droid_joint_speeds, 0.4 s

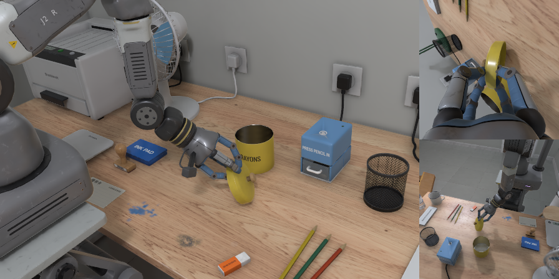R joints 10 60 122 -143 45 61, 400 -167 100, 46 -52 -72, 41 84 -35, 10, tips 0 -12 122, 10 0 122, 0 11 122, -11 0 123. Torso joints 288. Camera -177 -645 628, 63 59 -51, 63 -77 -11

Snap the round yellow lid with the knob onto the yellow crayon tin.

[-0.11, 0.38, -0.08, -0.02, 0.66, -0.20, 1.00, 0.000, 0.003, -0.002, -0.002, 0.000, 0.000, 0.000, 0.000, 0.000, 0.003, 0.000, -0.002, 0.000]
